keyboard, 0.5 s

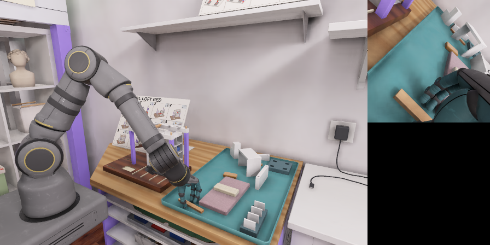R 10 420 614, 0 100 1, 69 0 72, 25, tips 12 21 105, 20 58 105, 5 58 106. Base. Camera 438, 0 26 97, 100 2 0

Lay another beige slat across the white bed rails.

> f1 x11 thumb 0 5 0 index 0 -5 0 middle 0 -6 0
